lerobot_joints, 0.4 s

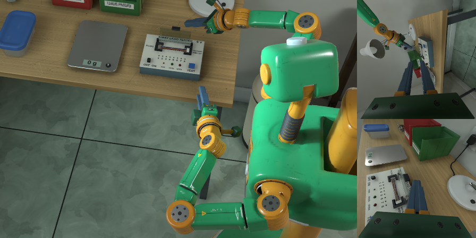R joints 48 121 -65 107 -106 21 37, 359 -525 110, 74 -36 -57, -43 -90 1, 0. L joints 75 12 -79 126 33 -46 129, 283 -198 157, 22 -93 -28, 12 31 -94, 19. Torso joints 607. Camera 259 811 1434, 5 -58 -81, -99 -14 4
{"right_j1.pos": 48.1, "right_j2.pos": 121.4, "right_j3.pos": -65.2, "right_j4.pos": 107.0, "right_j5.pos": -105.7, "right_j6.pos": 21.4, "right_j7.pos": 37.4, "right_grip.pos": 0, "left_j1.pos": 74.8, "left_j2.pos": 12.3, "left_j3.pos": -78.8, "left_j4.pos": 126.2, "left_j5.pos": 32.8, "left_j6.pos": -46.3, "left_j7.pos": 128.7, "left_grip.pos": 24, "t1.pos": 606.6}

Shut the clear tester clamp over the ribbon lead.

{"right_j1.pos": 55.8, "right_j2.pos": 121.1, "right_j3.pos": -69.6, "right_j4.pos": 118.4, "right_j5.pos": -124.6, "right_j6.pos": 29.0, "right_j7.pos": 55.3, "right_grip.pos": 0, "left_j1.pos": 74.8, "left_j2.pos": 12.3, "left_j3.pos": -78.8, "left_j4.pos": 126.1, "left_j5.pos": 32.8, "left_j6.pos": -46.3, "left_j7.pos": 128.7, "left_grip.pos": 24, "t1.pos": 606.5}
